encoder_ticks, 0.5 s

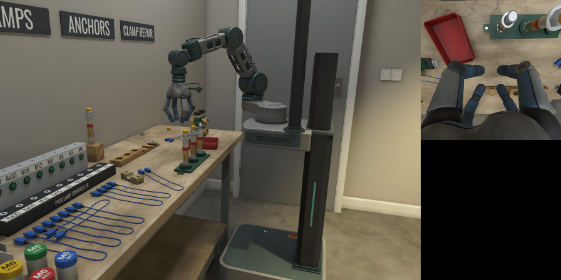R joints 43 -97 28 88 -1 64 9, 436 230 160, 0 0 -100, 71 70 0, 43, tips 0 -31 157, 31 0 158, 0 31 157, -31 0 157. Torso joints 587. Base. Camera -161 1585 452, 30 -92 -26, -95 -32 1
2543,949,2368,3044,2042,2781,2149,43,0,-31,157,31,0,158,0,31,157,-31,0,157,587,0,0,2048

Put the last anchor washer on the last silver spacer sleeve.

2515,1123,2524,2894,2054,2773,1984,43,0,-31,157,31,0,158,0,31,157,-31,0,157,588,0,0,2048
